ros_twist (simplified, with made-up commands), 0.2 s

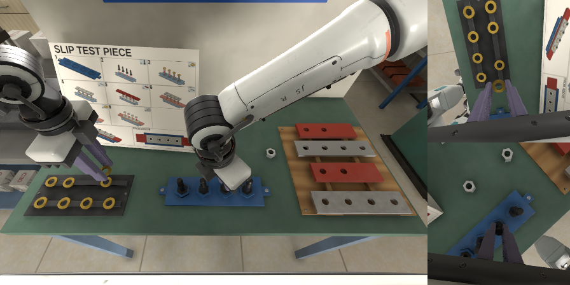R 354 -33 862, 12 -16 -98, -78 -63 0, 14. L 369 271 901, 0 0 -100, 100 -1 0, 29. Base. Head 0 53. Camera 145 0 1304, 61 0 -80, 0 -100 0

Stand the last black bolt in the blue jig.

right_twist: {linear: {x: -0.001, y: -0.002, z: -0.035}, angular: {x: 0.00, y: -0.04, z: 0.00}}
right_gripper: {position: 0.032}
left_twist: {linear: {x: 0.000, y: 0.000, z: 0.000}, angular: {x: 0.00, y: 0.00, z: 0.00}}
left_gripper: {position: 0.000}
cmd_vel: {linear: {x: 0.000, y: 0.000}, angular: {z: 0.00}}
head: {pan: 0.00, tilt: 0.00}
